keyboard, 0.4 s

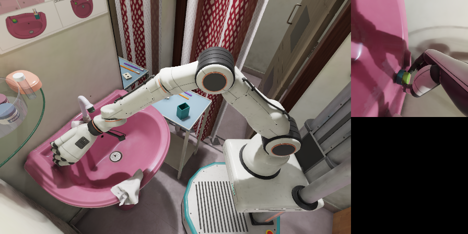R -419 727 412, -77 59 24, -30 0 -96, 24, tips 21 36 176, 22 97 178, 9 64 89, -14 60 79, -31 59 72. Base. Camera 1572, 5 75 65, 100 -7 0

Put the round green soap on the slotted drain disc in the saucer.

> f9 x15
